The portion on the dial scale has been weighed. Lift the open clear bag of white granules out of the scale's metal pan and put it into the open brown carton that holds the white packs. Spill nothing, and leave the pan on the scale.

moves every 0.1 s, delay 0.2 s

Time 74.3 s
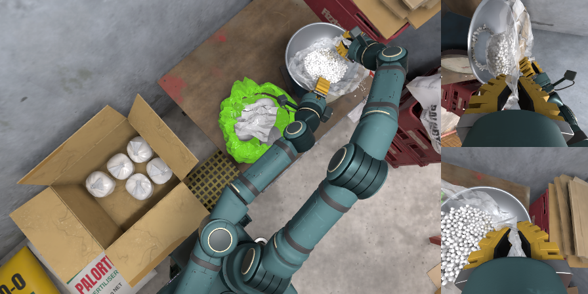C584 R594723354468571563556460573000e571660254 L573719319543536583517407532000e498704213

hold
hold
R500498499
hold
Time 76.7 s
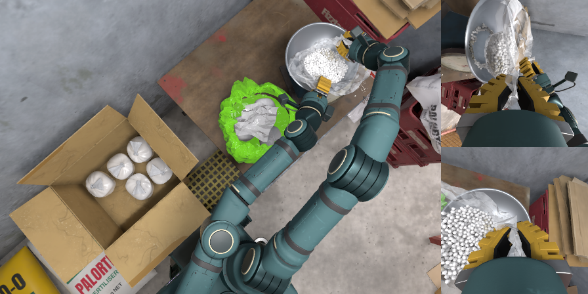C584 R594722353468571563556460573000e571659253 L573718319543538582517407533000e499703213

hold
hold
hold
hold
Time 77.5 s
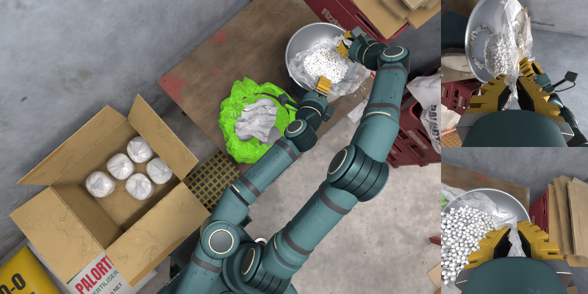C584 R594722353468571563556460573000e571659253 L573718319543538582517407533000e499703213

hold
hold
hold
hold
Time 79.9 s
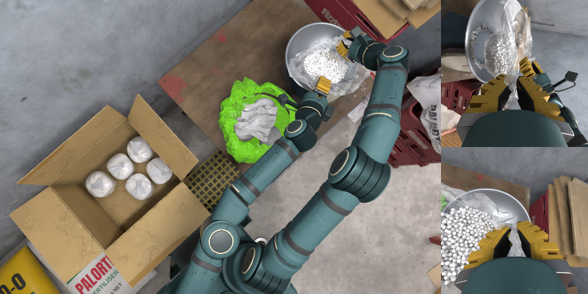C584 R594722353468571563556461573000e572659252 L573718319543538582517407533000e499703213

R500500500e513503494
Re513504494
Re512505494
Re512505494
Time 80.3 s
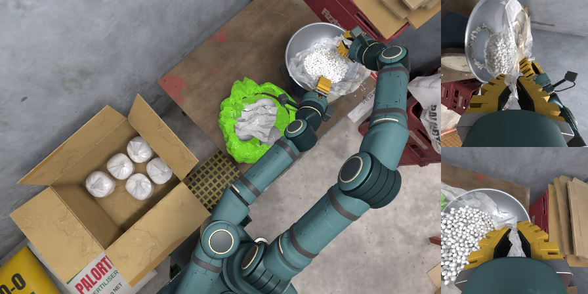C584 R594722353468571563556460573000e578660249 L573717319543538582517407533000e499703213

Re512505494
Re512506494
Re512507494
Re512507494
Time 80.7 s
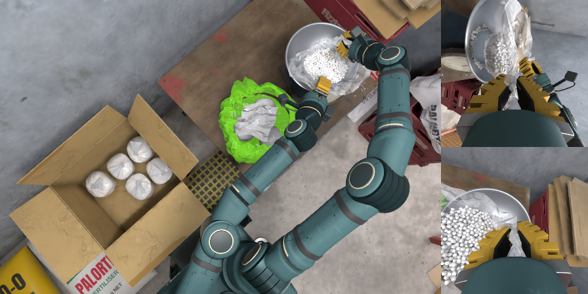C584 R594722353468571563556460573000e583662246 L573718319543538582517407533000e499703213

Re512507495
Re512508495
R499496499 L499496499500500501500
R498490498 L498491500499500501500
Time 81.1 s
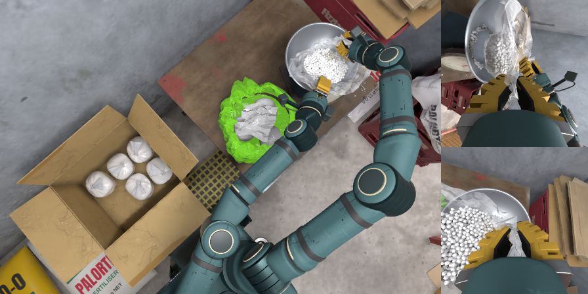C584 R594722353468571563556460573000e589666243 L573717319543538582517407533000e499703213

R495481497 L497482500498499502500
R493475495e496487493 L496475499497499503500
R488470492 L492470498496499504500
R480467489499500501500 L483468496494499506500
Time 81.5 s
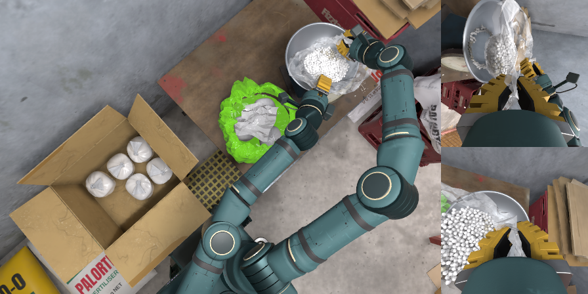C584 R593718353468571563556460573000e589664242 L573714319542540582519408535000e501701212

R474475488499500502500 L476475494495499506500
R474488488499500503500 L474488492497499505500
R475499489498500503500 L473500493498499504500
R476502490498500503500 L475503493499499503500
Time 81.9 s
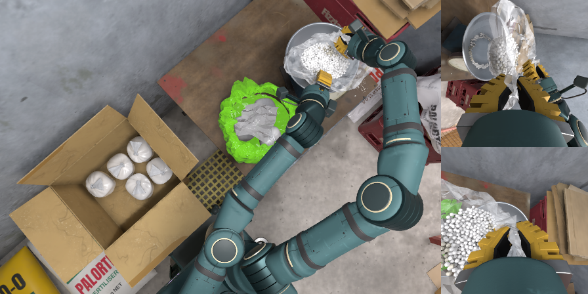C584 R584706348467571562557462573000e583653236 L565701317537549579526413542000e494692213

R470503487498500503500 L467503489499499503500
R459505483498500504500 L456506485498499505500
R451508481497500505500e490486490 L448510484498499506500
R452509481497500506500 L449510484498499505500
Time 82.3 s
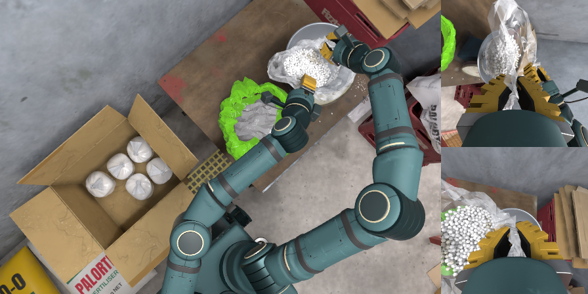C584 R574707344464571560558466574000e580649234 L555703314534552579529415544000e479689216

R454510480497500506500 L449510483498499506500
R453509480497500505500 L449509483498499506500
R452509481497500505500 L449509483498499506500
R452509481497500505500 L449510483498499506500
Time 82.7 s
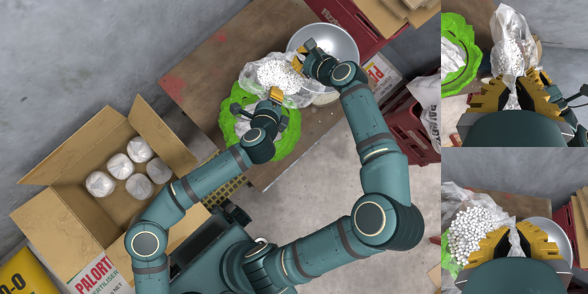C584 R551712334458571557561475575000e574642229 L530708306527557578536419546000e448685215

R453509481497500505500 L451510484498499506500
R454509481497500505500 L451509485498499505500
R453509480497500505500e496498503 L450509484498499505500e460498482
R454509480497500505500e496500505 L450510483498499506500e462499480
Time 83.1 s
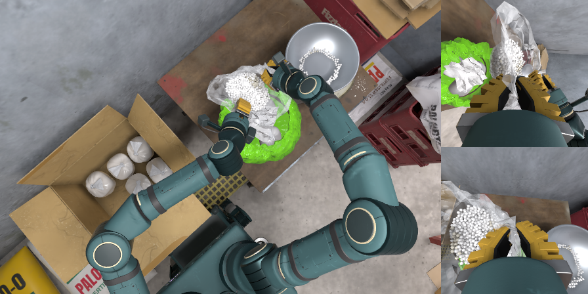C584 R530716326453570554562483576000e569639229 L508712298521560577542423549000e429683208

R453511479497500505500e494501507 L449511482498499507500
R453511479497500504500e491501508 L450511481498499506500
R453510478498500503500 L451511481498498506500
R453511477498501503500 L451512480498498506500
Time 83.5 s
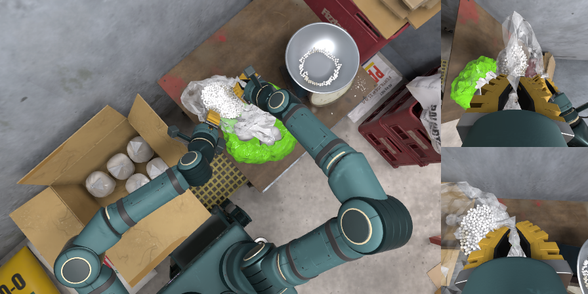C584 R512720319449569551563490577000e568639231 L489716292515564576547428551000e417682201

R454512477498501503500 L452513480498499506500
R455512478498500502500 L452514479498499506500
R455512477499500502500 L452514478498499506500e474499470
R456512476499501501500 L454514478498499506500e476501471
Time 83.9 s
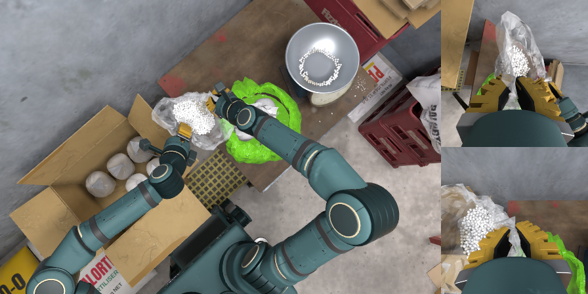C584 R492725309447569549564495576000e562639236 L469722284508567574552433554000e404680190

R455513475 L454515478497499506500
R455513475499500500500e475508520 L455516477497499506500
R456514474e473511521 L455516476498499506500
R456514473499501500500 L455516475498499507500
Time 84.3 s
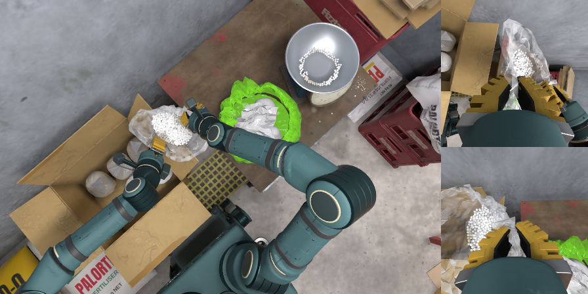C584 R473731299446569548565498576000e553641243 L448728274501569572556440557000e393680176

R457515473 L456517475497498507500
R458516473500500499500 L456518475497498506500
R459518475500500499500 L458520476497499506500e488504472
R459520476500501499500 L458524477497499506500
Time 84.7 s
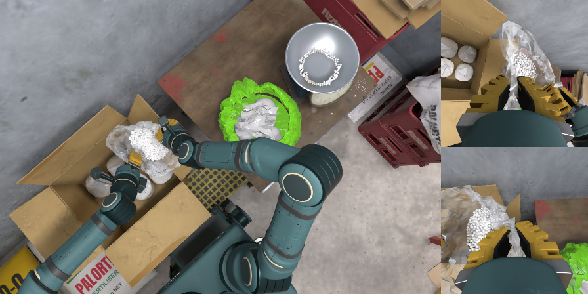C584 R454738287447570548566499575000e541647253 L429736263493572569561448560000e386679162

R460525477500501499500 L461528478497499506500
R462529478500501498500 L462531480497499506500
R465534481 L464535482497499506500
R468538483500500499500 L467539485497499506500
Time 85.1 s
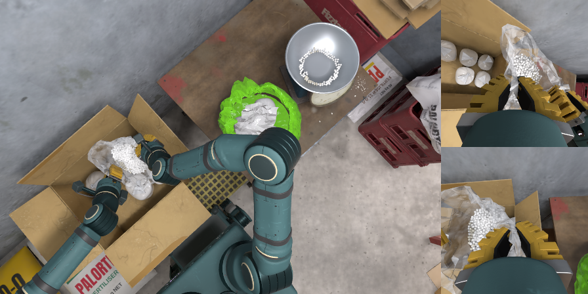C584 R434749276449571548566497575000e519661265 L409748252485574565564457563000e380682149

R473543487500500498500 L473543489497500506500
R476545490 L477546491497500505500
R480548493500500499500 L480548494497500504500e493536501
R485549497500500499500 L485548497497500503500
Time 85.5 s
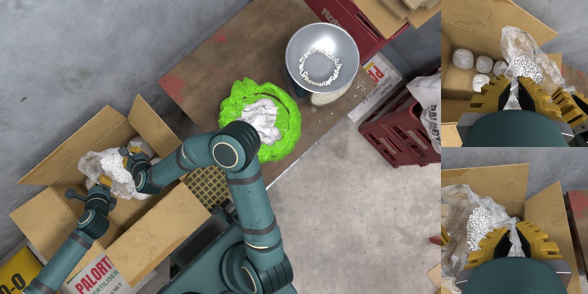C584 R422764270451573548566496575000e506674269 L397763247479575562567465565000e378689147

R490551500500500498500 L490549500497500503500
R492552502 L493551502497500503500
R494553504500501499500 L495551504497500503500
R496552505500501499500 L496549504497500503500
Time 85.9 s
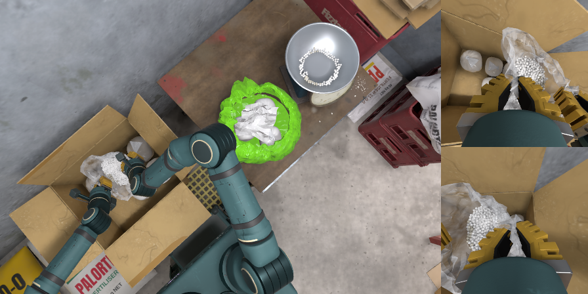C584 R414786268453574548566494574000e494692271 L390784245476577559569471567000e375705148

R497553505499500499500 L496550504497500503500
R497553506499500499500 L496551505497500502500
R497551506500500499500 L497550505497500502500
R497551505500500499500 L497548504497500502500
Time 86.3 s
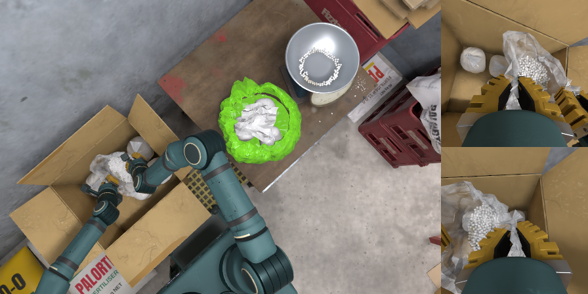C584 R412812269455576548567493574000e487717269 L387810248472579554570478568000e379725156

R497549504500500499500 L497547503498500502500
R498546503 L498544503499499502500
R498540502 L500540502499500501500
R499535502500500500500 L500534501
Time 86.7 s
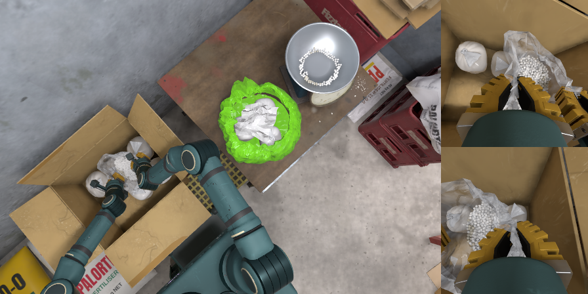C584 R410831271457576548567492574000e484731265 L386829249471581551571482569000e383736161

R500532502 L500532500500500501500
R500528501 L500528501
R501522500 L501523500
R500516500 L501516500
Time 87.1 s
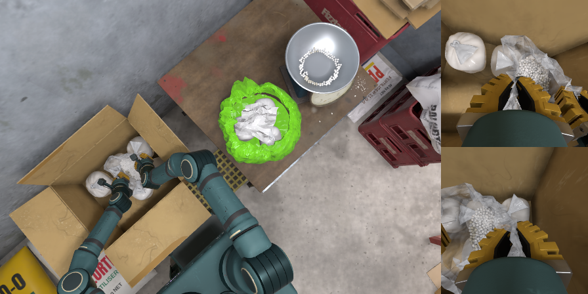C584 R409848271457577548567491574000e482745259 L386845250470581551571483569000e389749164

R500509500 L500508499
L500502500
L500500500
hold
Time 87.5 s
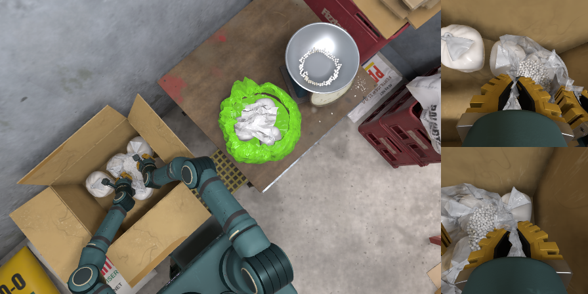C584 R409856271457577548567491574000e482752255 L386853250469581551571484569000e393755165

hold
hold
hold
hold
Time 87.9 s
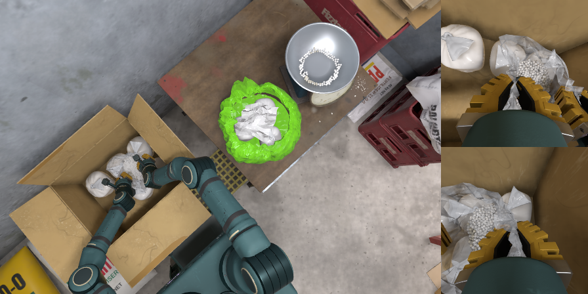C584 R409856271457577548567491574000e482752255 L386853250469581551571484569000e393755165

hold
hold
hold
hold
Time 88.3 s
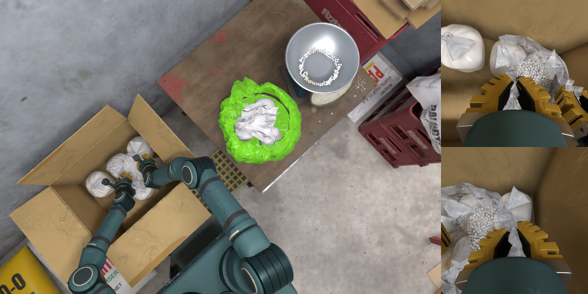C584 R409856271457577548567491574000e482752255 L386853250469581551571484569000e393755165

hold
hold
hold
hold
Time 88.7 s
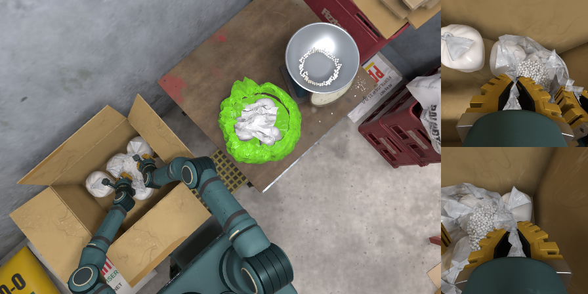C584 R409856271457577548567491574000e482752255 L386853250469581551571484569000e393755165

hold
hold
hold
hold
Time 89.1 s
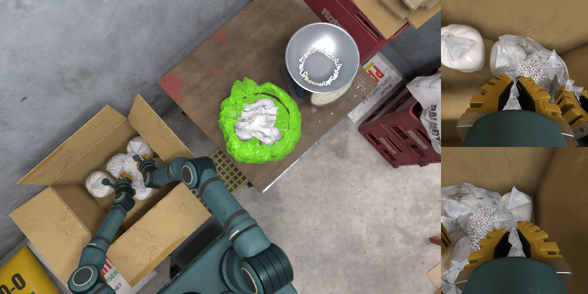C584 R409856271457577548567491574000e482752255 L386853250469581551571484569000e393755165

hold
hold
hold
hold
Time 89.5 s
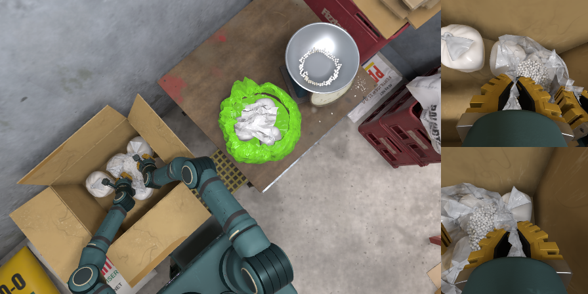C584 R409856271457577548567491574000e482752255 L386853250469581551571484569000e393755165

hold
hold
hold
hold
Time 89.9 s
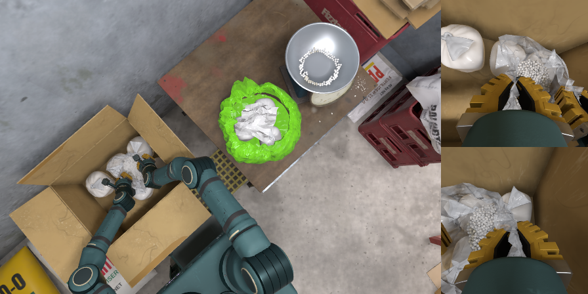C584 R409856271457577548567491574000e482752255 L386853250469581551571484569000e393755165

hold
hold
hold
hold
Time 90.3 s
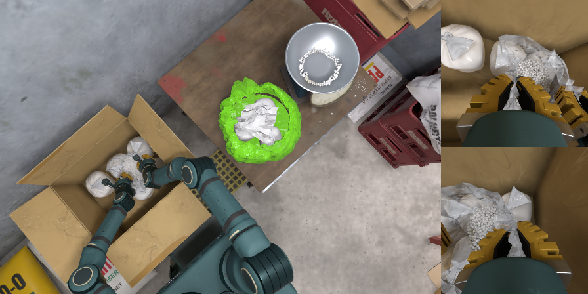C584 R409856271457577548567491574000e482752255 L386853250469581551571484569000e393755165

hold
hold
hold
hold
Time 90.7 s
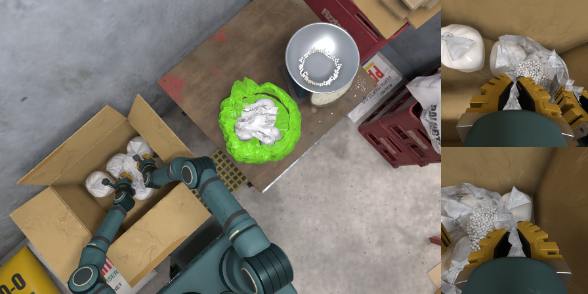C584 R409856271457577548567491574000e482752255 L386853250469581551571484569000e393755165

hold
hold
hold
hold
